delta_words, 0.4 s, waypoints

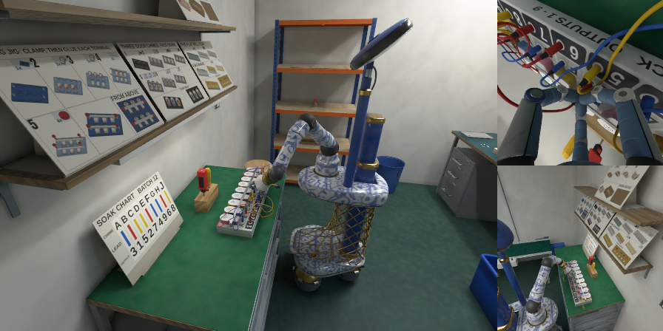R 32 764 1280, -40 69 60, -55 34 -76, 1, tips 0 -9 133, 6 3 130, -8 6 134. Base. Camera 837, 0 43 90, 100 0 0

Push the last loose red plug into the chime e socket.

R right 1 down 4 near 2 tipaway 0 close 1t500508494i495497496m511491491 B500500500
